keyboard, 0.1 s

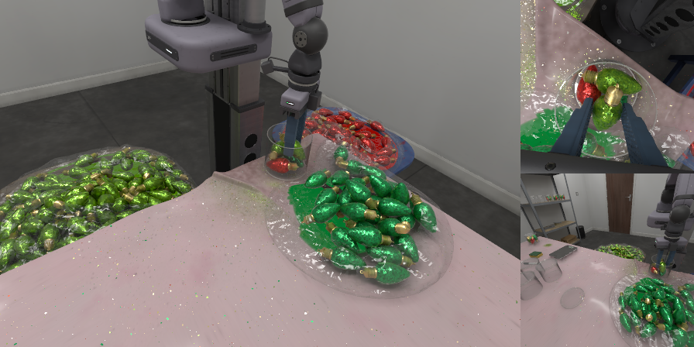R 111 463 660, 0 100 0, 45 0 89, 42. Camera 535, 4 65 76, 100 -6 0

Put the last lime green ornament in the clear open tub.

> x1
